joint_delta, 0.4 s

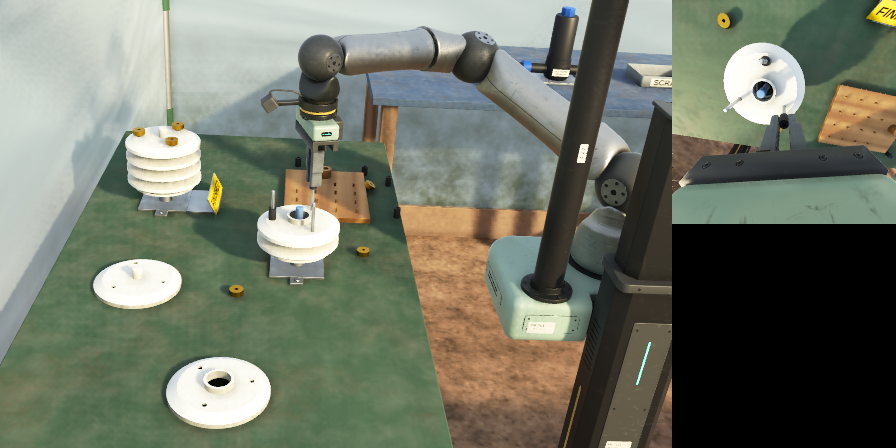R joints -42 67 92 85 -67 94 21, 83 566 163, 0 0 -100, 96 28 0, 12. Torso joints 495. Base. Camera -1235 608 774, 88 -6 -47, -3 -100 6

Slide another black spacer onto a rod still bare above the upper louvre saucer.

R505531484529471473515488 B500500500
